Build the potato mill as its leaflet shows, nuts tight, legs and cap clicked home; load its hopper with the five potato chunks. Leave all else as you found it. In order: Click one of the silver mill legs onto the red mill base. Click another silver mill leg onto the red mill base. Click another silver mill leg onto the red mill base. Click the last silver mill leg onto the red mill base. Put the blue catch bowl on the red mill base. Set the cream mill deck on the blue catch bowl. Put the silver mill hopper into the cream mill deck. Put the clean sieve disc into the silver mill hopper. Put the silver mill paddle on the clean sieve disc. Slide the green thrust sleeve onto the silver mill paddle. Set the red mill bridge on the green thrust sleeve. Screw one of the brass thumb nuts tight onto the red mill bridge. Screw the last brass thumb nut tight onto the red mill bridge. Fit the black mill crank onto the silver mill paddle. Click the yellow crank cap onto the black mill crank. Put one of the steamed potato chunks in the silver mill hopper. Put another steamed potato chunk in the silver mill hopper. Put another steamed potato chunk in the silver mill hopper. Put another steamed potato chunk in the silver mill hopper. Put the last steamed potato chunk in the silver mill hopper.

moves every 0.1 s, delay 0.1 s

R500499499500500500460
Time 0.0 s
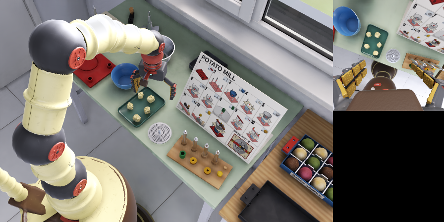C558 R492750431501600500594499467132e447615362

R504499494500500500460
R510501487500501500460
R520503475500502500500
R529505465500503500460
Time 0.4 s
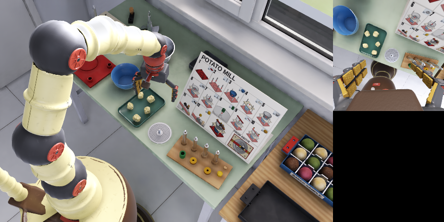C558 R495751426500600500594500465125e448614360

R537506457500504500460
R541507452500504500460
R543508449500504500460
R544508448500504499460
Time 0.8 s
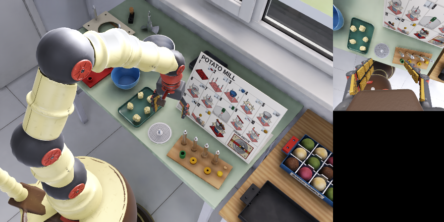C558 R511754408499600501592501461089e454615355

R545508448499504499460
R544508448499504499460
R544508448499505499465
R544509448499505498500
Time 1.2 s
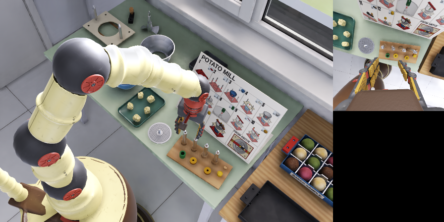C558 R529758387499600501589502455053e462617350

R544508448499504498500
R543508448499504499500
R544508448499504499500
R544508448498504499500
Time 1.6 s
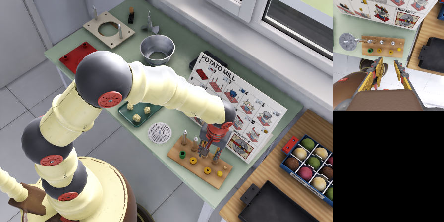C558 R547761366499600502587501450036e474621344

R544508448498504499500
R543508449499505499500
R543508448499505499500
R544508448499504499500
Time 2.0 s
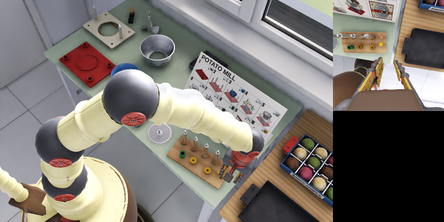C558 R564765345499600501583502445036e487627337

R542507451499503499500
R538507456499503498500
R530505464499503498500
R522503474499502499500
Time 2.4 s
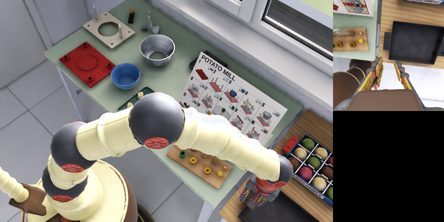C558 R579769327499600501581501441036e497634329

R513501484499502499500
hold
hold
hold
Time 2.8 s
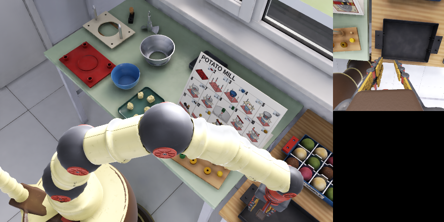C558 R583770323500600500580500440036e500636328

hold
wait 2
R499497499
hold
hold
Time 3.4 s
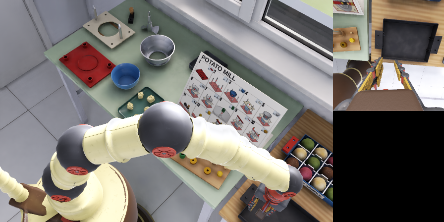C558 R583769323500600500580500440036e500636328

hold
B500501500
B503505500
B508512500
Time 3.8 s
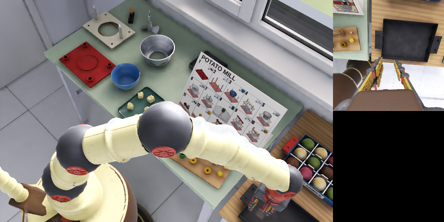C558 R582769323500600500580500440036e499636328

B514521500
R497497502 B520529500
B525537500
B530544500
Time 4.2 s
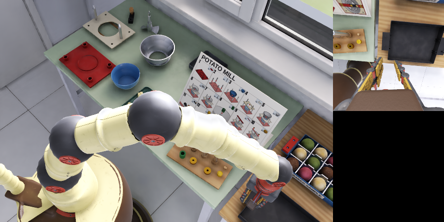C558 R576769332500600500580500440036e494635335

B533550500
B537555500
B539559500
B541561500
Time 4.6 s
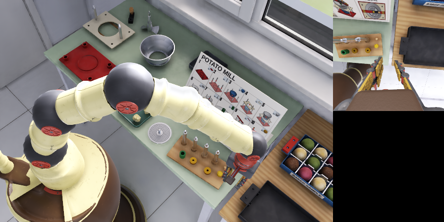C558 R559769355500600500580500440036e476636359

B541562500
B542562500
B541560500
B538557500
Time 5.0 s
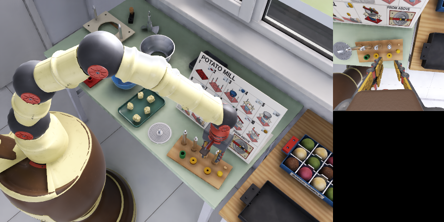C558 R541769379500600500580500440036e459636383

B535553500
B532548500
B528542500
B523535500
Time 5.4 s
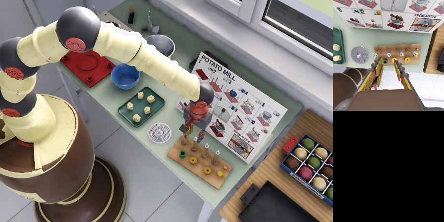C558 R527769397500600500580500440036e445636402

B518526500
B512518500
B506509500
hold
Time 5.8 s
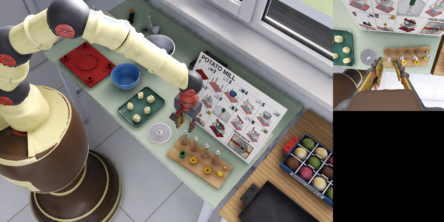C558 R522769405500600500580500440036e440636409

hold
hold
hold
R500506500500499500500
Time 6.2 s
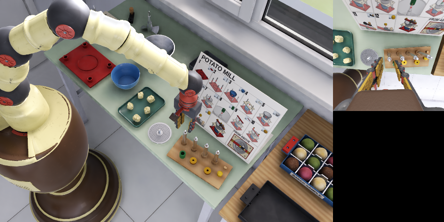C558 R522769405500600500580500440036e439636410

R502515498
R502522497500499500500
R501521498
R498524499
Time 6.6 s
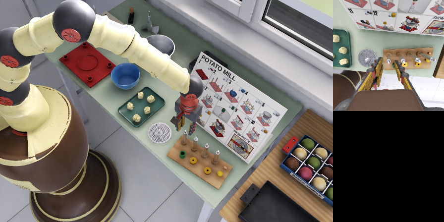C558 R523776405499600500580500441036e442639410

R498526500
R498525500
R499520500
R499510499
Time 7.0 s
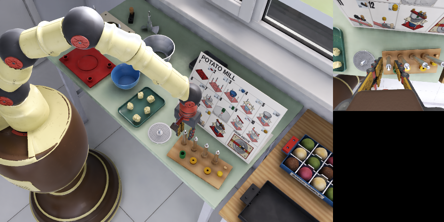C558 R523787405500600500581500441036e447646409

hold
hold
R498498500500500500472
hold
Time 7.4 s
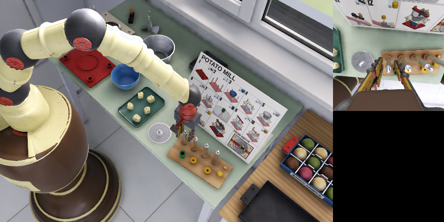C558 R523788405500600500580500441036e448646409

hold
hold
hold
hold
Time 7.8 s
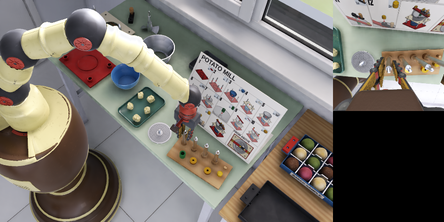C558 R523789405500600500581500441016e448646409

hold
hold
hold
hold
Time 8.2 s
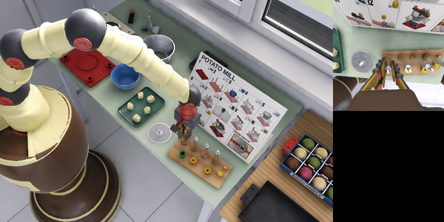C558 R523789405500600500581500441013e448646409

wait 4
R498497500
hold
hold
hold
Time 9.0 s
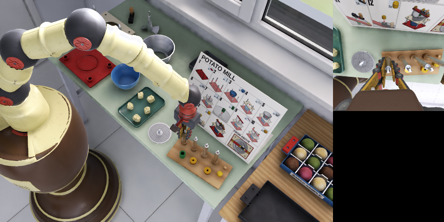C558 R522788405500600500581500441013e447646409

R498488500
R496479502
R490473507500502499500
R480477514500504500500
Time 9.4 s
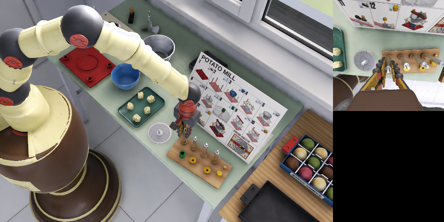C558 R521782406500600500580500440013e444642410

R470480522500505500500
R462484529500506501500
R454486536500508501500
R449488540501509501500
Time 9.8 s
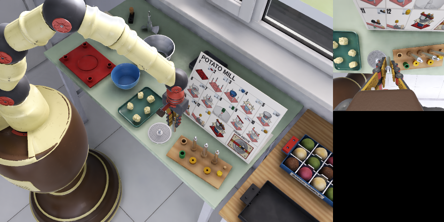C558 R510777415501600499576499435013e436635414

R446489542501510500500
R445491542501510501500
R445491542500510501500
R446491542501510501500
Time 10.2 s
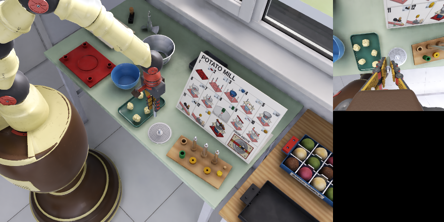C558 R489773433501600499566499425013e421626422

R445491542501510501500
R445491542501510501500
R445492542501510501500
R445492542501509501500
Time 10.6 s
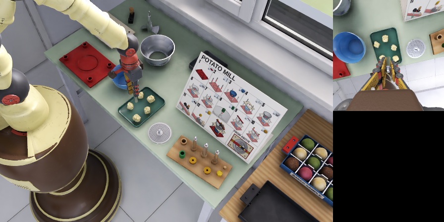C558 R464770452502600499553498415013e403619429

R446492542501509502500
R446492542501510502500
R446495543501510501500
R445497543501510501500
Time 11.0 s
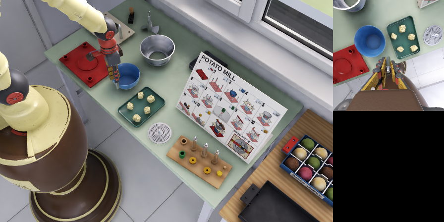C558 R446768468501600499543498410013e394616432

R445500543501510501500
R446502543502510502500
R446505542502510502500
R446505542501510502500
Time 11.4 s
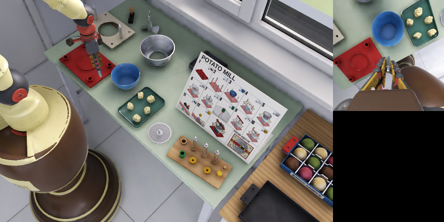C558 R422769488501600499528499404013e384616438

R446505543501510501500
R446505543501510501500
R446506543501510501500
R447506543501509502500
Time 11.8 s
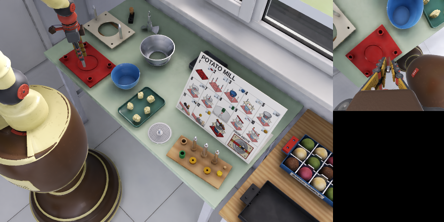C558 R400771505502600499515498401013e378618448

R448506542502509502500
R450505540502509502500
R458507533501508501500
R468509526501506501500
